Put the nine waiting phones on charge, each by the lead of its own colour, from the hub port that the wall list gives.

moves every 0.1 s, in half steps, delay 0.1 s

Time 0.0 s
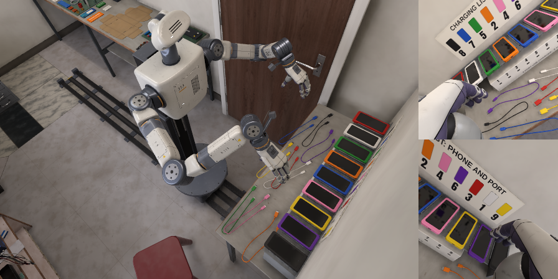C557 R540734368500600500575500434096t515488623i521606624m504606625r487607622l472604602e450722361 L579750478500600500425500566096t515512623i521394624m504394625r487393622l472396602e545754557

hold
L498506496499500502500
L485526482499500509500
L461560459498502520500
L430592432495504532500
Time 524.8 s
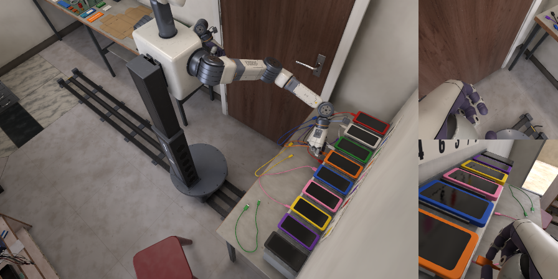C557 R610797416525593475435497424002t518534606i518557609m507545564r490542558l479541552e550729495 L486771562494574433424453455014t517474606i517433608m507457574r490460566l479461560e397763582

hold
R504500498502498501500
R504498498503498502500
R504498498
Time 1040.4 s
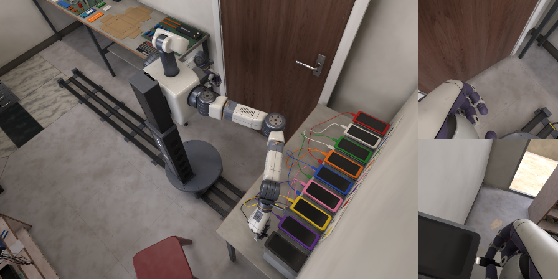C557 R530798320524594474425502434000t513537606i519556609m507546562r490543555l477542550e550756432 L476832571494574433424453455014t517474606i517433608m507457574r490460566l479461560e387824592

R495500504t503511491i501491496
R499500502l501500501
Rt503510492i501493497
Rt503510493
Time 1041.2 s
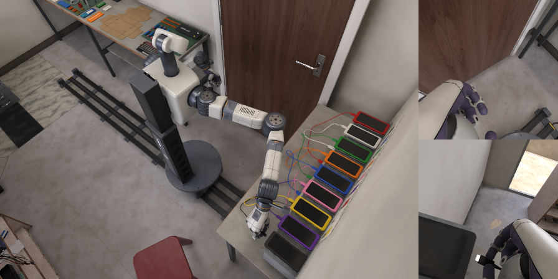C557 R529798321524594474425502434000t515536605i518557609m507546562r490543555l478542551e550756432 L476832571494574433424453455014t517474606i517433608m507457574r490460566l479461560e387824592

R467522521t502509494i501494497
R454546529
R446570529497500501500
R449588521
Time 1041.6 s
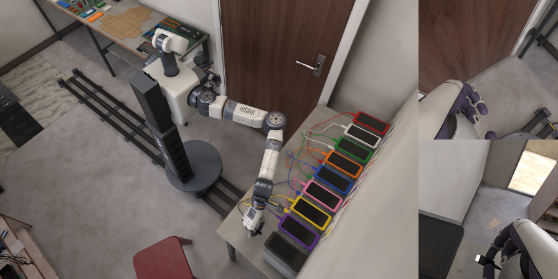C557 R523803325525594474425502434000t515536605i518557609m507546562r490543555l478542551e551756434 L476832571494574433424453455014t517474606i517433608m507457574r490460566l479461560e387824592

R459596516497500501500
R469594510497500501500
R483584506t501508495
R492564502
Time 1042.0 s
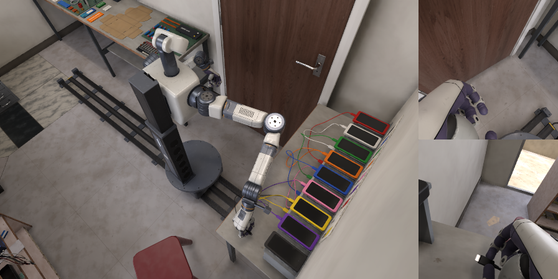C557 R514822328525593472425500434000t515536605i518557609m507546562r490543555l478542551e550756432 L476832571494574433424453455014t517474606i517433608m507457574r490460566l479461560e387824592

R497544501
R499522502
hold
R500500500
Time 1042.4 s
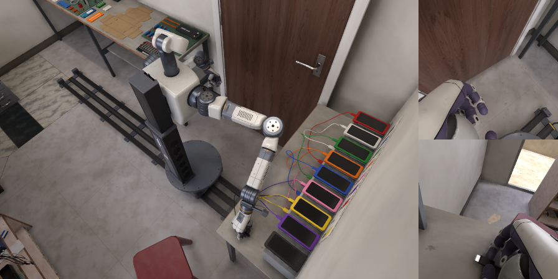C557 R513832329524593472425500434000t515536605i518557609m507546562r490543555l478542551e549756429 L476832571494574433424453455014t517474606i517433608m507457574r490460566l479461560e387824592

hold
Rt501506497i501495498
Rt500502499i500498499
Rt500499500i500501500
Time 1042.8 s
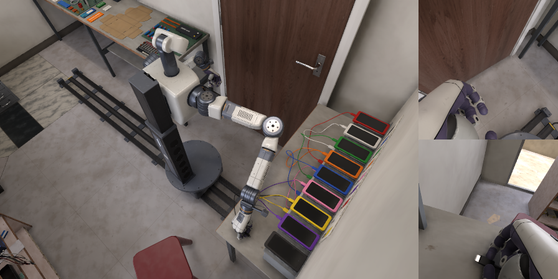C557 R513832329524593472425500434000t515536605i518557609m507546562r490543555l478542551e549756429 L476832571494574433424453455014t517474606i517433608m507457574r490460566l479461560e387824592

Rt500497500i500503500
Rt500495500i499505500
Rt501490501i499510499m500499505r500498504l500498503
Rt502495501i499508499m500499506r500499503l500499504
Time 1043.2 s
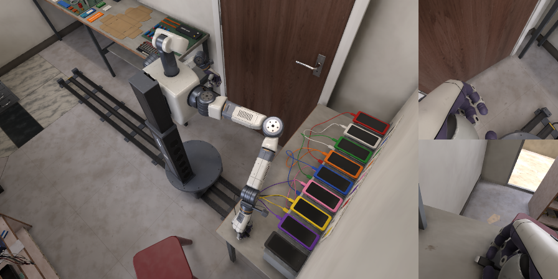C557 R513832329524593472425500434005t515533605i518560609m507546562r490543555l478542551e549756429 L476832571494574433424453455014t517474606i517433608m507457574r490460566l479461560e387824592

Ri500504499m500500506r500498507l501498506
Rm500500506r500499504l500499503
Rt501500500m500499505
Rm500499504r500500502l500500502
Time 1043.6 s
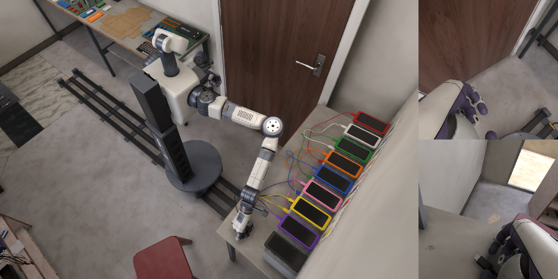C557 R513832329524593472425500434014t517527606i518567608m507545570r490541562l478540556e549756429 L476832571494574433424453455014t517474606i517433608m507457574r490460566l479461560e387824592

hold
Rr500500502
Rr500500502l501500501
hold
Rr500500502
Rl500499501
R502500501500502500500
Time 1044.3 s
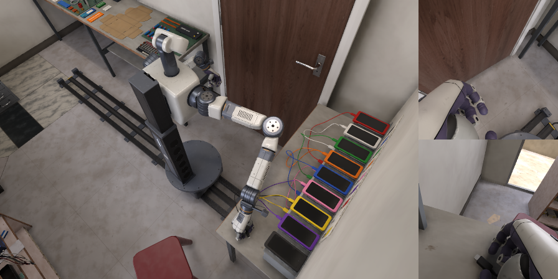C557 R513832329524593472425500434013t517527606i518567608m507544574r490541566l479540559e549756429 L476832571494574433424453455014t517474606i517433608m507457574r490460566l479461560e387824592

R501500503500516500500
R502500504500528500500
R504500505500536500500
R504502505500536500500
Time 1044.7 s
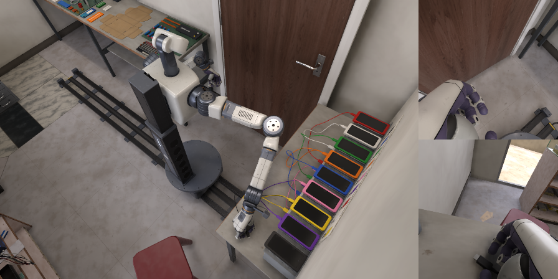C557 R513832329520593469417500444013t517527606i518567608m507544574r490541566l479539560e549757430 L476832571494574433424453455014t517474606i517433608m507457574r490460566l479461560e387824592

R501506505498528499500
R499510502498518499500
R499510502500510500500
hold
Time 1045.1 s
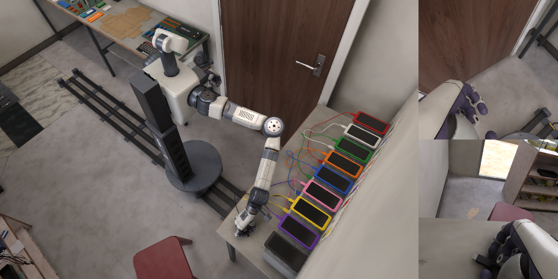C557 R513833330515593465408500460013t517527606i518567608m507544574r490541566l479539560e550762432 L476832571494574433424453455014t517474606i517433608m507457574r490460566l479461560e387824592

hold
R501504498
Rt499505500i500495500
hold
Ri500495500
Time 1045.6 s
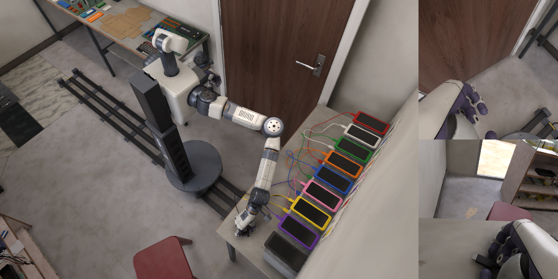C557 R513833330514593465408500461010t518529606i518564608m507544574r490541566l479539560e550763432 L476832571494574433424453455014t517474606i517433608m507457574r490460566l479461560e387824592

Ri501495500
Ri501495500
Rt500502500i501495500
Rt500503500i500495500
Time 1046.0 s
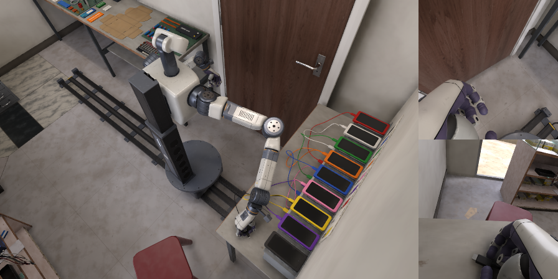C557 R513833330514593465408500461004t518532606i519558608m507544574r490541566l479539560e550763432 L476832571494574433424453455014t517474606i517433608m507457574r490460566l479461560e387824592

Rt500501501i499500500
Rt500502499i500498498r500500499l500500499
Rt500505498i501495497m500500497r500500497l501500498
Rt500506497i501493496l501500497
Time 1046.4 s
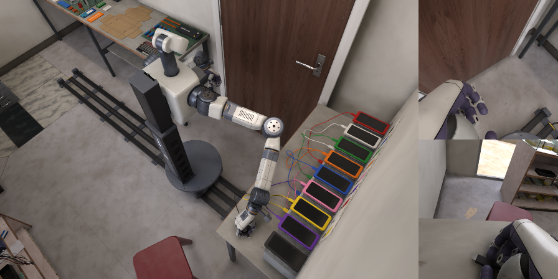C557 R513833330514593465408500461002t518534606i518557607m507544574r490541566l479539559e550763432 L476832571494574433424453455014t517474606i517433608m507457574r490460566l479461560e387824592

R500498500m500500497r500500497
R502492501t500507497i501492496m500500497r500500497l501500497
R500484500t500506498i501493497m500500497
R500476500t500503499i501495498m500500497r499500497l500500498
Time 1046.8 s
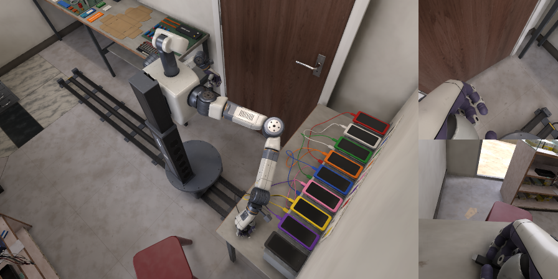C557 R513832330514593466408500461002t518534606i518557608m507544569r491540562l480539556e550763433 L476832571494574433424453455014t517474606i517433608m507457574r490460566l479461560e387824592

R500466500t500502499i501496498m500500497r499500497l500501498
R500462500m500500497
R500474500r500501498l500501499
R500490500l500501499
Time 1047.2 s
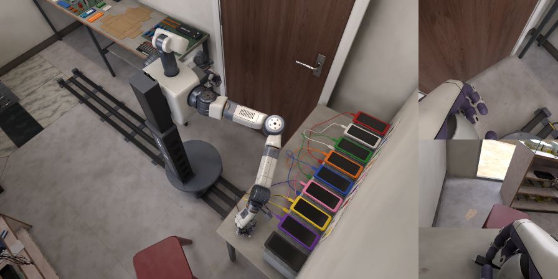C557 R513825330514593466408500461002t518534606i519557608m507544566r490540559l479540553e551761434 L476832571494574433424453455014t517474606i517433608m507457574r490460566l479461560e387824592

hold
hold
R499476502500486500500
R497452505497472501500
R496438507496466502500
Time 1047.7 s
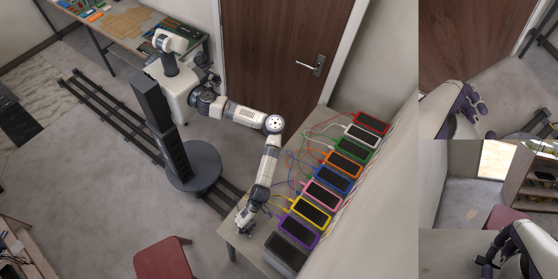C557 R513824330516593466410500457002t518534606i519557608m507544565r490541558l479541552e551760435 L476832571494574433424453455014t517474606i517433608m507457574r490460566l479461560e387824592

R499438506497466501500
R501438503497466501500
R504440500497466501500
R520438489497468501500
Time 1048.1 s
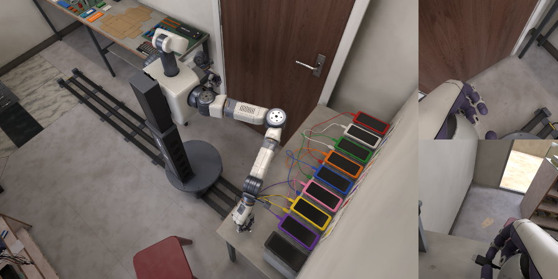C557 R513811331523592469422498437002t518534606i519557608m507544565r490541558l479541552e553753437 L476832571494574433424453455014t517474606i517433608m507457574r490460566l479461560e387824592

R538440478497474501500
R546456471499484502500
R545474470
R530488480
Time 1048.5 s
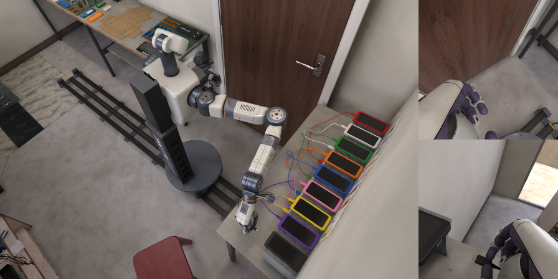C557 R520799328528592472435496424002t518534606i519557608m507544565r490541558l479541552e552752437 L476832571494574433424453455014t517474606i517433608m507457574r490460566l479461560e387824592

hold
hold
hold
hold
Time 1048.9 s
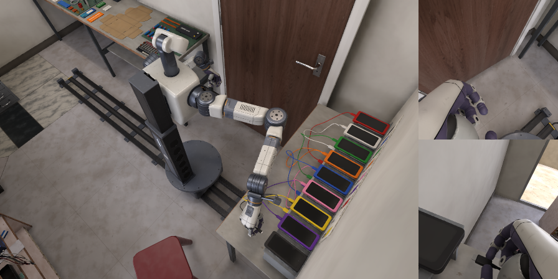C557 R524797325528592472435496424002t518534606i519557608m507544565r490541558l479541552e552752436 L476832571494574433424453455014t517474606i517433608m507457574r490460566l479461560e387824592

R510502490502500501500
R520500481503498502500
R523500481502498504500
R518500485502498504500
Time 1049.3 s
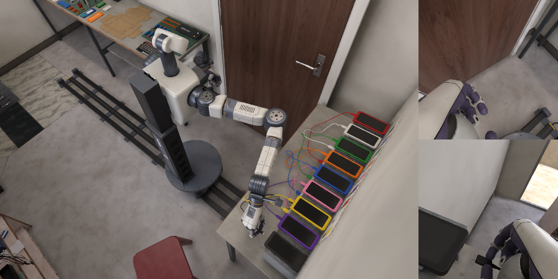C557 R526797323527592473436497424002t518534606i519557608m507544565r490541558l479541552e552752435 L476832571494574433424453455014t517474606i517433608m507457574r490460566l479461560e387824592

R509500492
hold
hold
hold
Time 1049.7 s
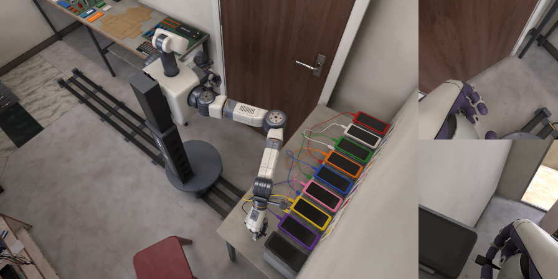C557 R528797321526593475436497423002t518534606i519557608m507544565r490541558l479541552e551752433 L476832571494574433424453455014t517474606i517433608m507457574r490460566l479461560e387824592

R503500499
R505498499
R506498497502500501500
R505500496
R506500494
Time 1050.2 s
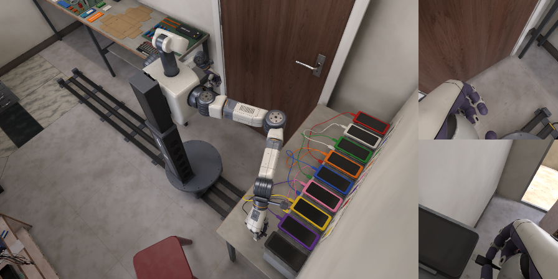C557 R529797321526593475436497423002t518534606i519557608m507544565r490541558l479541552e551752433 L476832571494574433424453455014t517474606i517433608m507457574r490460566l479461560e387824592

R506500494
R505500496
Rt501503498i501495497r500501500
Rt501504498i501494497m500501499r500501499l500501499
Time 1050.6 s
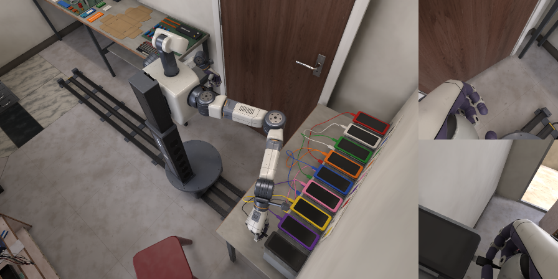C557 R529797320525593475436497423001t517534606i519557608m507544565r490541558l479541552e550753432 L476832571494574433424453455014t517474606i517433608m507457574r490460566l479461560e387824592

Rt501505498m500501498
Rt501506497i501492496r500501498
R499502502t501507497
R494500506
R494500506t501505497
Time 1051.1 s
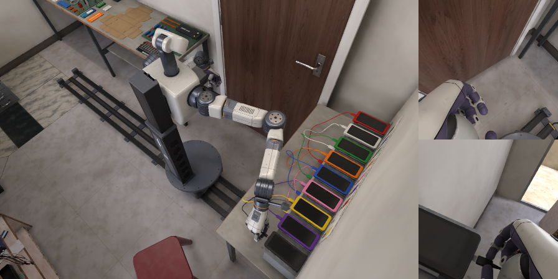C557 R529797320526593475436497423002t517534606i518557608m507545563r490543556l478542551e551753432 L476832571494574433424453455014t517474606i517433608m507457574r490460566l479461560e387824592

Rt501503498i501495497l500500499
Rt501502499i501496498l501500500
Rm500500501r500500501
Rl500500501
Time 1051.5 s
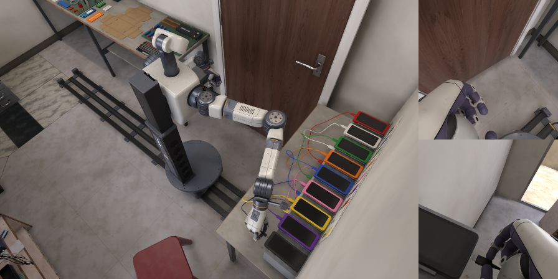C557 R529797321526593475436497423002t518534606i519557608m507545563r490543556l478542551e551752433 L476832571494574433424453455014t517474606i517433608m507457574r490460566l479461560e387824592

Rm500500502
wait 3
R501500498
R504500498
R504500498
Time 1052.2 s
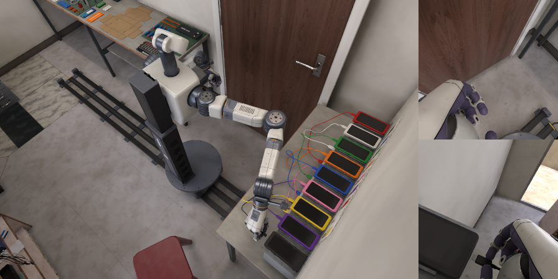C557 R529797321526593475436497423002t518534606i519557608m507545565r490543557l478542552e551752433 L476832571494574433424453455014t517474606i517433608m507457574r490460566l479461560e387824592

R504500498
R505500496
R505500496
Rt500503498i501495497
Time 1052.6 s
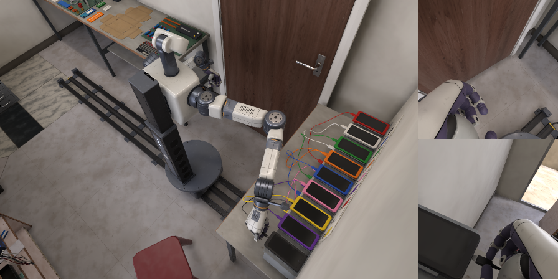C557 R529797320526593475436497423002t518534606i519557608m507545565r490543557l478542552e551753432 L476832571494574433424453455014t517474606i517433608m507457574r490460566l479461560e387824592

Rt500504498i501494496m500500499
Ri501493496m500500498r499500499
Rt501505498l501500499
R503502499t501507497i502492495
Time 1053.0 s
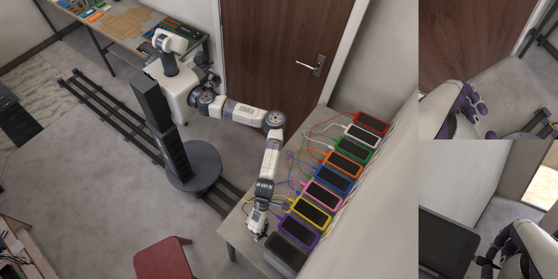C557 R529797320526593475436497423002t517534606i518557608m507545564r490543557l478542552e550753432 L476832571494574433424453455014t517474606i517433608m507457574r490460566l479461560e387824592

R502502501r500501499l500500499
R498502503
hold
R499502502t500505497i500493496m500500499
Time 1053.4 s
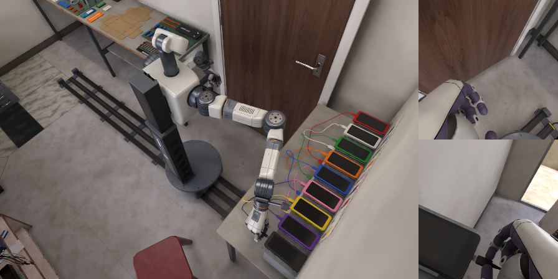C557 R529797320526593475436497423002t518534606i519557608m507545563r490543556l478542551e551753433 L476832571494574433424453455014t517474606i517433608m507457574r490460566l479461560e387824592

R500502500t500503499i500495498
Rt500502499i500496498m500500501r500500501l501500501
R501500498r500499501
R502500497
